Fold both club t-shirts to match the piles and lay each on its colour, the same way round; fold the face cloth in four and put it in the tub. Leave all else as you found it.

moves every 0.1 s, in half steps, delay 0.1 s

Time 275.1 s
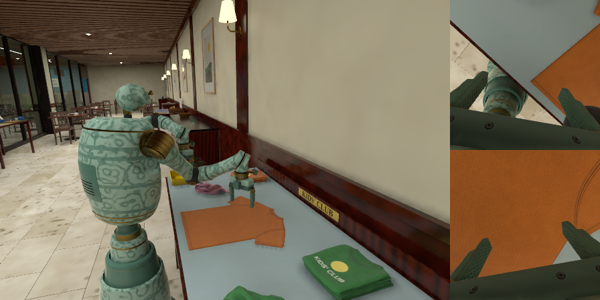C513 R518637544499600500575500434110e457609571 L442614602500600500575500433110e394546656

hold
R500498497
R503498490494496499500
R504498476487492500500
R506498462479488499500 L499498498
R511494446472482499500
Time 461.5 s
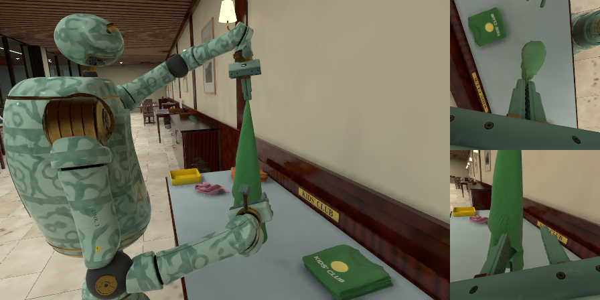C513 R522583438525500597592468476047e439592367 L521511488509599490401510511003e455478526

R487498500499506498500 L500498500494440505500
R486500501499506498500 L497498500493440508500e500500500
R486500501500506500500 L497498500493440508500
R487498500500506500500 L500500500495442506500e503506500
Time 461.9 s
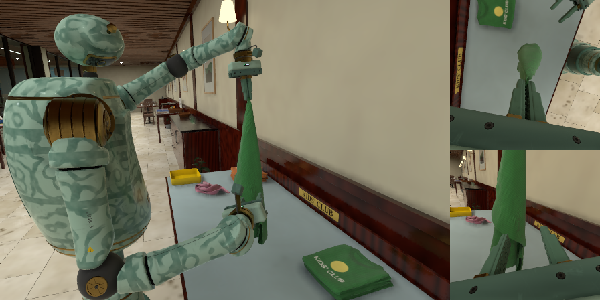C513 R519583438529500596590467472047e434593368 L521511488509599490406505467003e454477526

R488500501500506500500 L500498500495442506500
R488500501502506499500 L499498498494442505500
R488500501502506499500 L499498498494442505500e500500503
R488498501499506498500 L498500501495444506500
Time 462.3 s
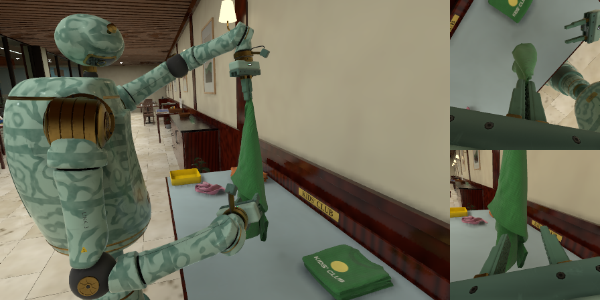C513 R517584438534500594589467468047e429593369 L521511488509599489428499431003e454477526

R490498503 L498500501495444506500e500502500
R491500502500504500500 L500498500494446505500
R491500502500506500500 L499498498494448505500e501502502
R491498502 L498498501495450506500e504506502
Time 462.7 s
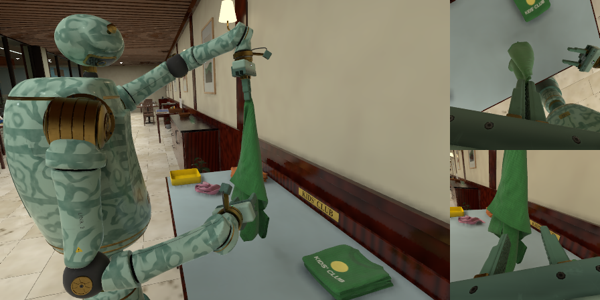C513 R515583439537500593587466465047e425594370 L521512488509599489461494408003e454477526

R491498502500504500500 L498500501495450506500
R493500500502504499500 L500500500495450504500e503500500
R493500500502504499500 L499498498495452504500
R493498500500504500500 L497498500495454504500
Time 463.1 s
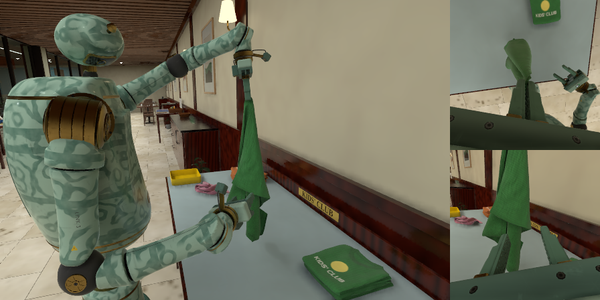C513 R513583439540500591586466462047e422593372 L521512488509599489498489401003e454477526

R493498500 L498498501496456505500e499498498
R494500502500504500500 L500498500496458505500
R494500502 L502500499495460504500e502502499
R494500502500502500500 L499498498495460504500
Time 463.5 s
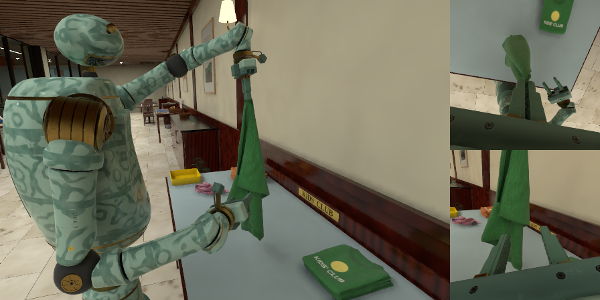C513 R512583439543500590585466460047e419594373 L521511488509599490530487406003e454477526

R494500502500502500500 L497500500495462504500e502504503
R496498501500504500500 L497498500495464504500
R496498501 L498500501497466502500
R496498501500502500500 L500498500498468504500e499500498
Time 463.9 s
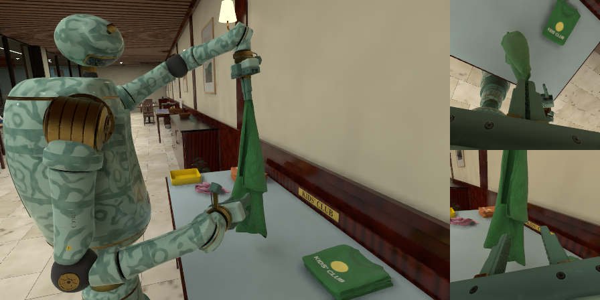C513 R511583440545500589584466458047e417594374 L521512488509599489556486418003e454477526

R496500501500502500500 L500498500498470504500
R497500500500504500500 L500498500497472502500e503504500
R497500500 L500498500497472502500
R496498501500502500500 L497500500497474502500
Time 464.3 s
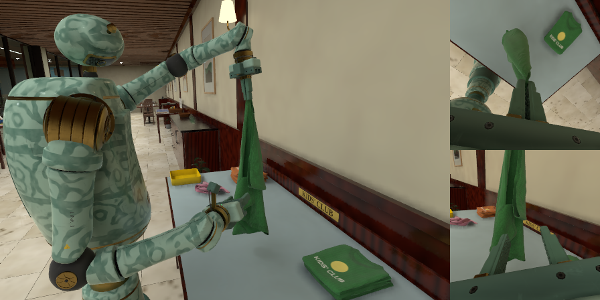C513 R511583440547500589583466456047e415593375 L521511488510599490573486433003e454477526

L499498498497478502500
L499498498498488501500
R500500500 L500498500500496500500e504504502
hold
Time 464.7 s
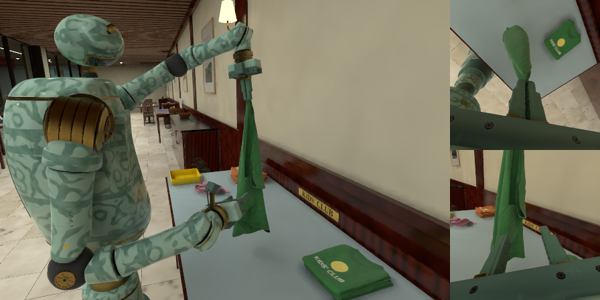C513 R510583440547500588583466455047e414593376 L521511488509599489583486445003e454476526

hold
hold
hold
hold
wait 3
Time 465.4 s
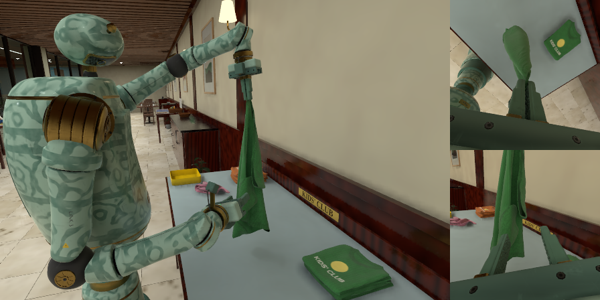C513 R510583440547500588583466455047e414593376 L521511488509599489583486445003e454477526

hold
hold
hold
hold
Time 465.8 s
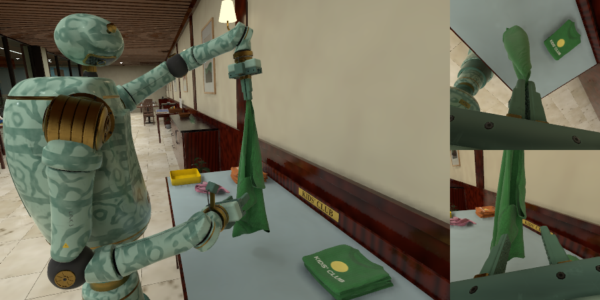C513 R510583440547500588583466455047e414593376 L521511488510599489583486445003e454477526

hold
hold
hold
hold
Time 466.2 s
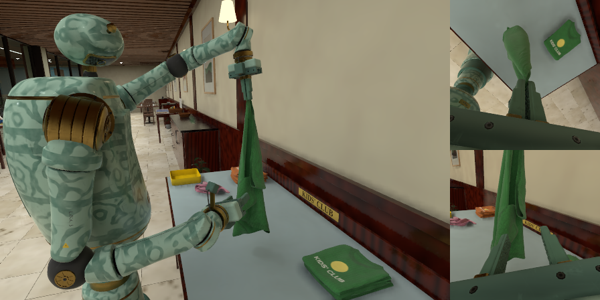C513 R510583440547500588583466456047e414593376 L521511488509599489583486445003e454477526

hold
hold
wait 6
R500500503
R504500512
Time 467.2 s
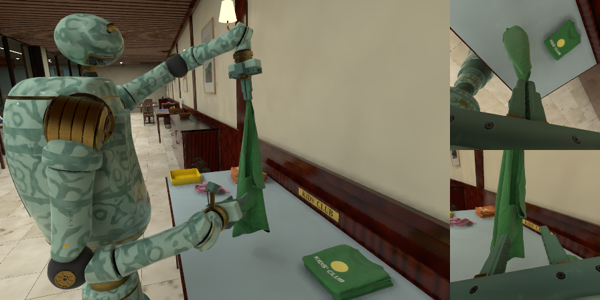C513 R510583440547500588583466455047e414593376 L521511488509599489583486445003e454477526

R508498524
R513498533
R516500541
R520500545
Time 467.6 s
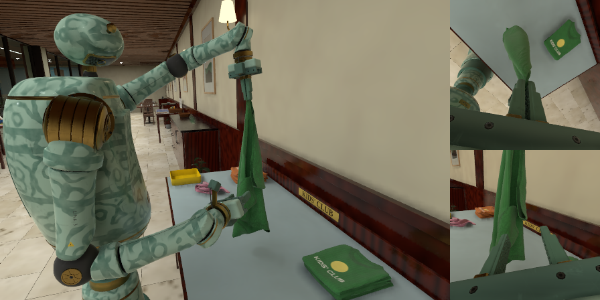C513 R512583444547500588583466456047e416593379 L521511488510599489583486445003e454477526

R522500551500502500500e526504528
R523500556e533504523
R526500556e540502512
R526500556e540500519
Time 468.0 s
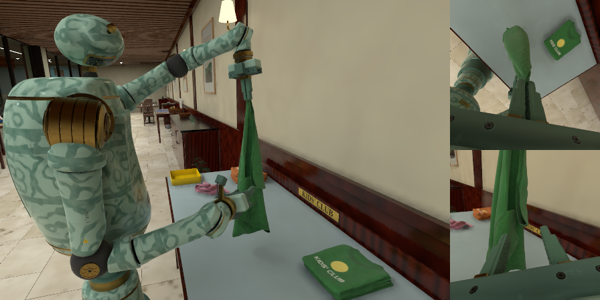C513 R517584455548500588583466455047e422594385 L521511488510599489583486445003e454477526

R526500556500500500497e540498522
R527500555e540496525
R526498550e540494522
R523500546e534494522
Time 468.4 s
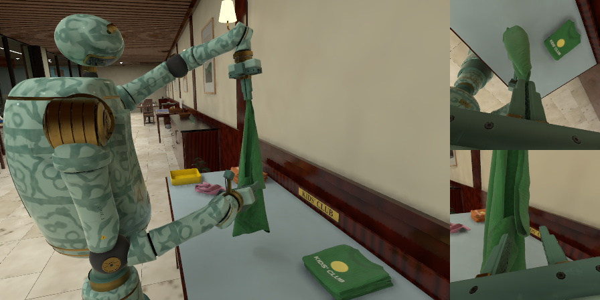C513 R523584467548499588583466455044e431594389 L521511488510599489583486445003e454477526

R521500540e535494513
R518500534e535496503
R515500526
R508500514
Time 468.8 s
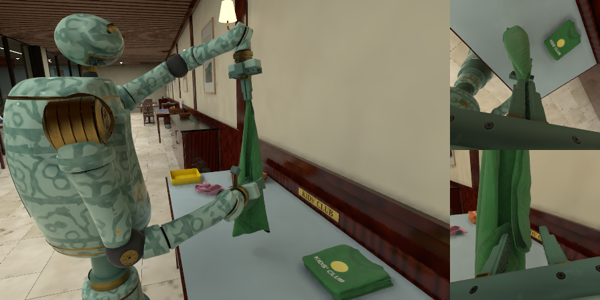C513 R527584476548499588583466455044e439593392 L521511488510599489583486445003e454477526

hold
hold
hold
hold
hold
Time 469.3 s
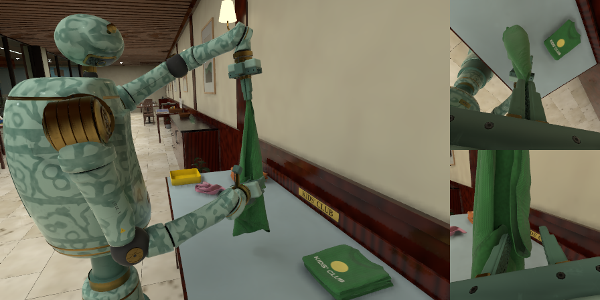C513 R528584478548500588583466455044e441592393 L521511488510599489583486445003e454477526

hold
R498498501499500498484
hold
R500498500500500500500
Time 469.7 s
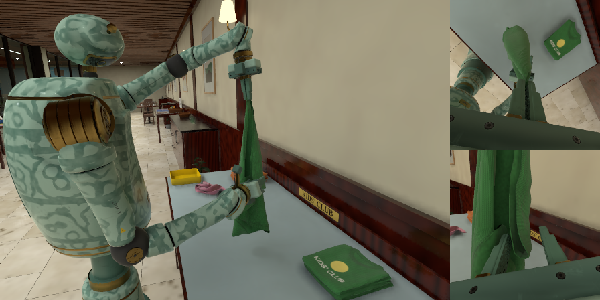C513 R528584478548500588582465455031e441592393 L521511488510599489583486445003e454477526

hold
hold
R499500498500500500486
hold
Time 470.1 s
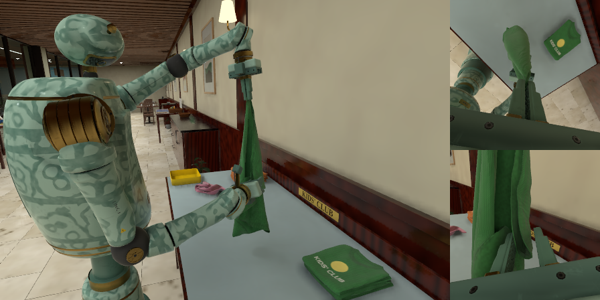C513 R529584478548500588582466455016e441592393 L521511488510599489583486445003e454477526

R497500500500500500493
R498498501500500500493
R500498500500500500495
R500498500
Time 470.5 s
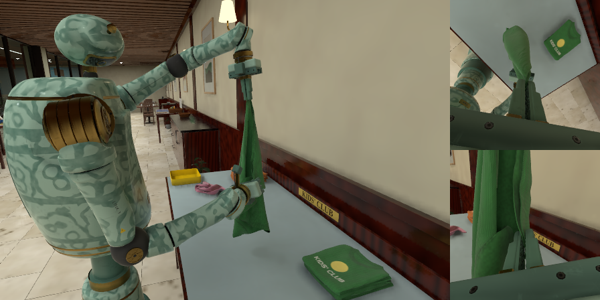C513 R528584478548500588582466455005e441592393 L521511488510599489583486445003e454477526

hold
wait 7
R500500497500498503500 L498498501500504500500
R502500493498496504500 L498498501502510499500
R504498492498494507500 L498500501502514499500
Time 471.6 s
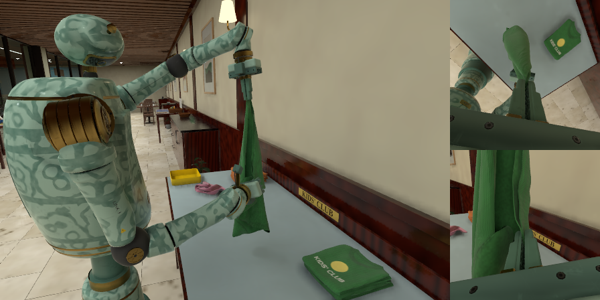C513 R529584478547501588583467456003e441592393 L521511488509599489581486444003e454477526

R504498492498492507500 L497500502503516498500
R503496490496492508500 L498500504503518498500
R503496490497492510500 L498498504503518498500
R503496490497492510500 L497500502502520499500
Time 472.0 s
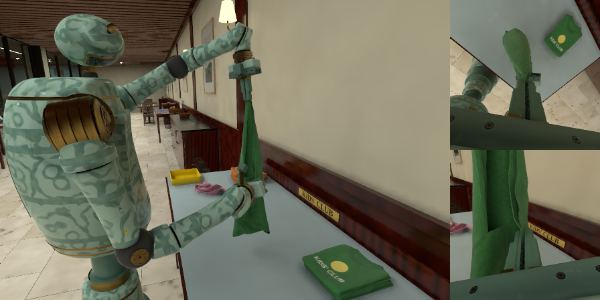C513 R530583476542505590587471461003e445592390 L521512489510599490574486434003e454478527

R503496488497490510500 L495500504502522499500
R505494486497490510500 L496500505503522498500
R505492486496490511500 L498500504503524498500
R505490486497488512500 L498502504503524498500
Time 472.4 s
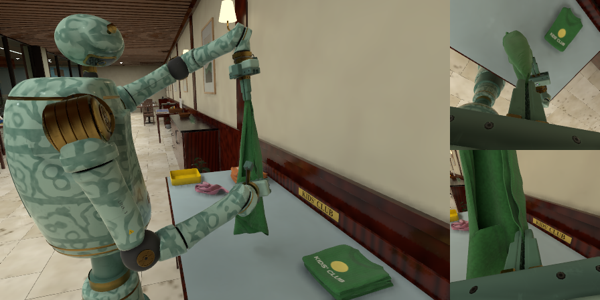C513 R531583473536510593592477467003e449591386 L521512490510599490562486423003e455479528

R503490485497488512500 L498502507503526498500
R505490484497488512500 L496502508503528498500
R505490484497488512500 L496502508503528498500
R504488482495486514500 L496502508505528496500
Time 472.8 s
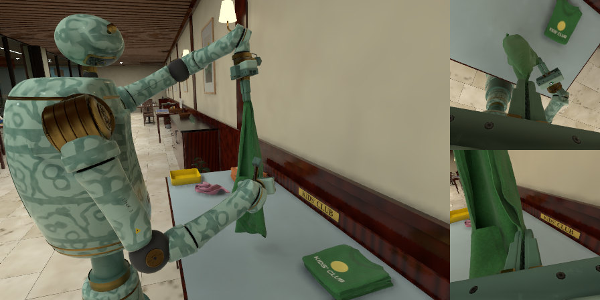C513 R532581470527515595596484476003e456589381 L520512491509599490545487412003e455481530

R504488479495486514500 L496502508505530496500
R506486478495486514500 L496502508502530496500
R507486480494488512500 L496504508502530496500
R504484479488492504500 L496504511505532496500
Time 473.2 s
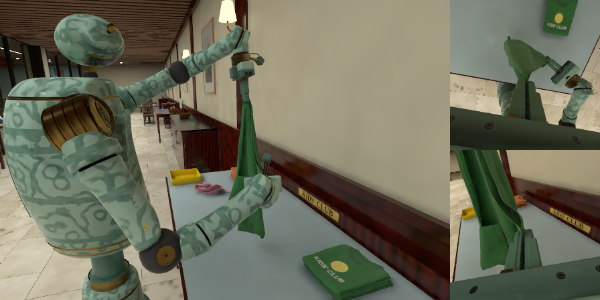C513 R533578466515520597599494486003e464585376 L520513493510599490525488404003e455484532

R504482476484494495500 L494504512506532495500
R505478474480496490500e527480476 L494504512505532494500
R504474472477496487500e527478476 L494506512507534492500
R504472472477496487500 L494508515507534492500
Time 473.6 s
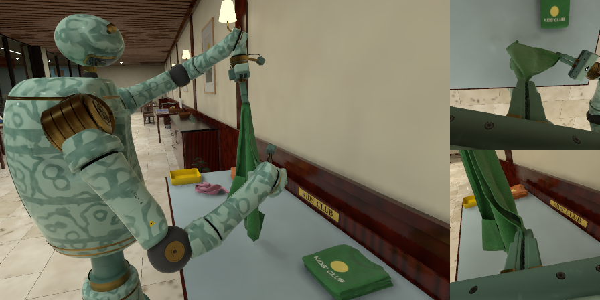C513 R534574461513531594599489490003e470581371 L519514495512599491501491400003e455486535

R504468469477496487500 L494508515505534494500
R504466469479498489500 L494508515505532494500
R504464469479498489500 L494508515505532494500
R501462472479496489500 L494508515505532494500
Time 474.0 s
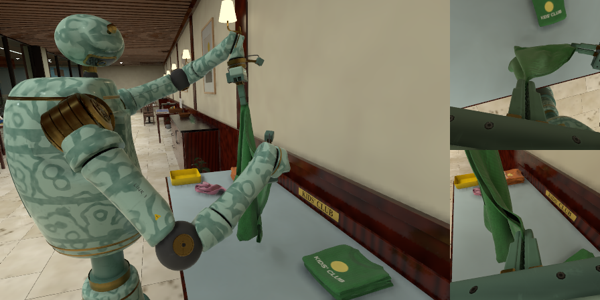C513 R535568455515545588598479495003e476575365 L518516498515598492476496403003e454490539

R501460472477496487500 L494510515506532495500
R500462474477496487500 L494510515508534494500
R502462476479496489500 L494508515505532494500
R501462479475498491500 L495506514507530492500
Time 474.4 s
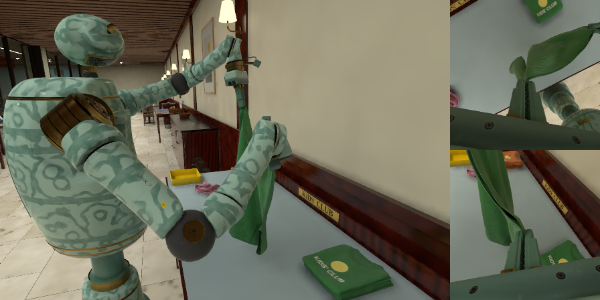C513 R536560449517557580595470501003e483566360 L517518502518598492453502412003e453495543

R501460482474498492500 L494508512511530494500e500526510
R499460483472500494500 L496508511511528494500e500520507
R499460483471502495500 L496508508511526494500e498516507
R499460486469502496500 L495508509512526493500e498514507
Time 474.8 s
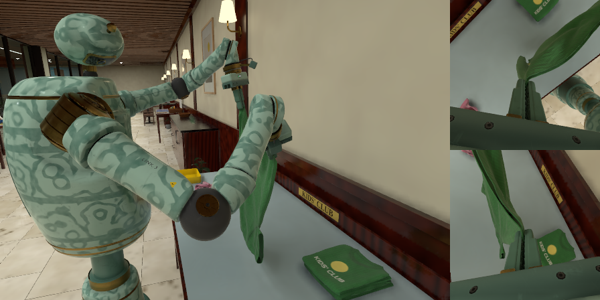C513 R536552445520571568594465508003e491555358 L516520504521598495436510424003e452499545

R500458487471502495500 L495504509512526493500e498514507
R500458487472502494500 L495504509514524495500e501514504
R499458486474500495500 L496506508511524494500e501514504
R499458486474500495500 L498506507511524494500e499514506
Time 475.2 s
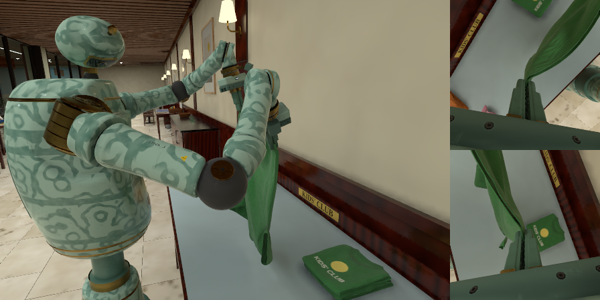C513 R536543442524582551592464514003e498541359 L516521506525597499424520438003e452503547

R499462488475502497500 L496508508509522495500
R500460493476502496500 L496502508509520495500
R497464492478502497500 L495506506509518495500
R498464491479502496500 L496504505509518495500
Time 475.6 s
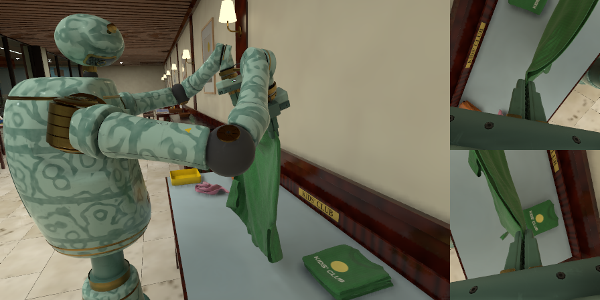C513 R536535440527590535591465520003e502527362 L515523508529596501416526453003e451506548

R500466493482500496500 L498504504509518495500
R498470494483500498500 L498504504508516497500
R496470495483500498500 L498504504508514497500
R498472497485500497500 L496502505505512496500
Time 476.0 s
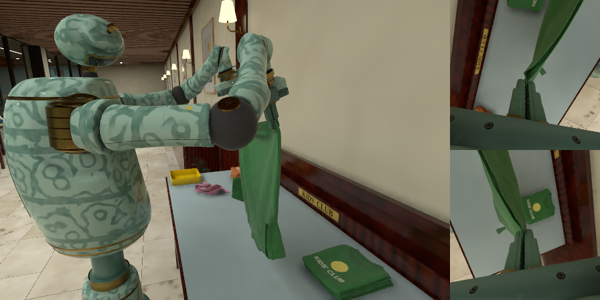C513 R536529438529593523591466524003e504516366 L515524509532595503412531465003e451508549

R498476497488500497500 L497502502505510496500
R499486498492500499500 L498500501503506498500
L499500498
R499498498
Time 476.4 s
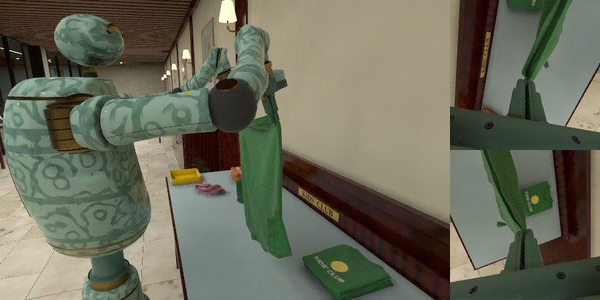C513 R536525438530594515591467526003e504508368 L515524510534594504410534472003e450510550

hold
hold
hold
hold
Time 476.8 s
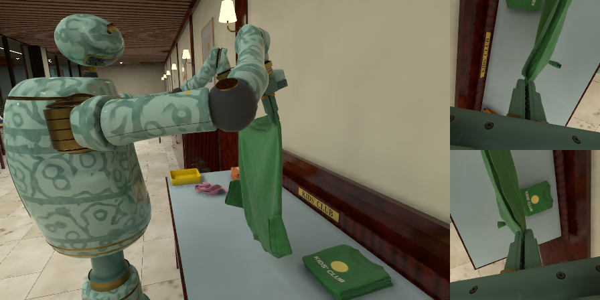C513 R536525438530594515591467526003e504508368 L515525509534594504410534472003e450510550

hold
hold
hold
hold
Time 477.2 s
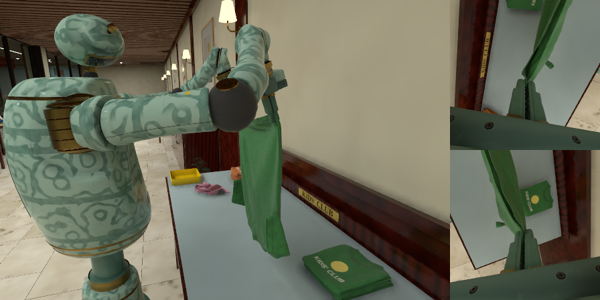C513 R536525438530594515591467526003e504508368 L515525509534594504410534471003e450510550

hold
hold
hold
hold
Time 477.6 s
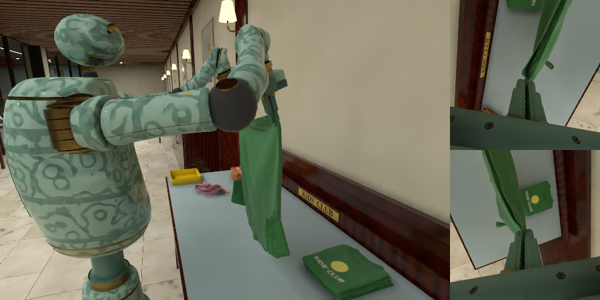C513 R536525438530594515591467526003e504508368 L515525509534594504410534471003e450510550

hold
hold
hold
hold
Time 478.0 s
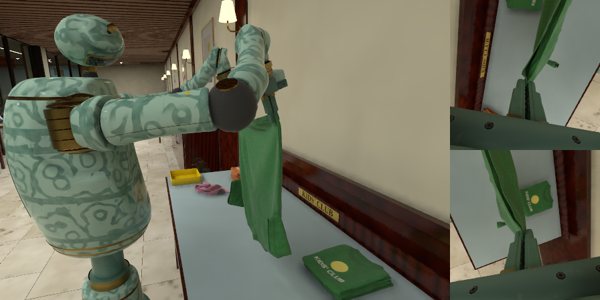C513 R536525438530594515591467526003e504508368 L515525509534594504410534471003e450510550

hold
hold
hold
hold
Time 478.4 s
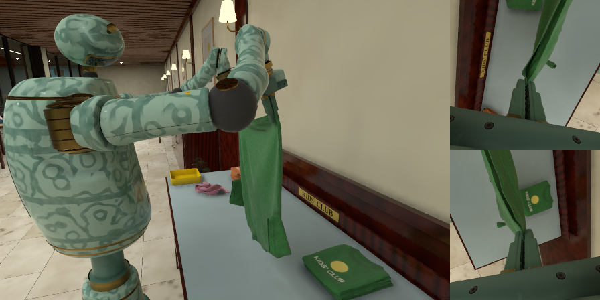C513 R536525438530594515591467526003e504508368 L515525509534594504410534471003e450510550

hold
hold
hold
hold
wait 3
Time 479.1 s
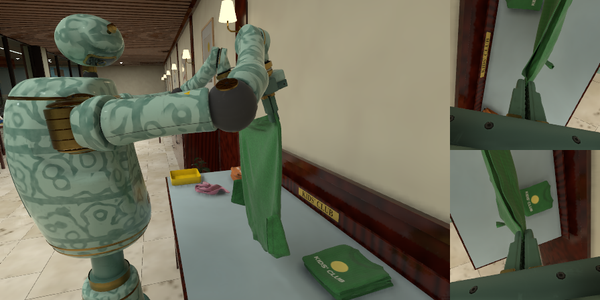C513 R536525438530594515591467526003e504508368 L515525509534594504410534471003e450510550

hold
hold
hold
hold
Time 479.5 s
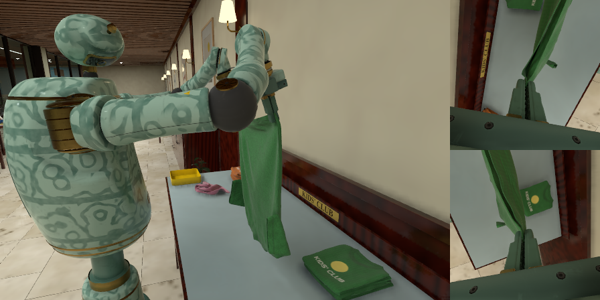C513 R536525438530594515591467526003e504508368 L515525509534594504410534471003e450510550

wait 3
B500503500
B500509500
B500516500
B499524500
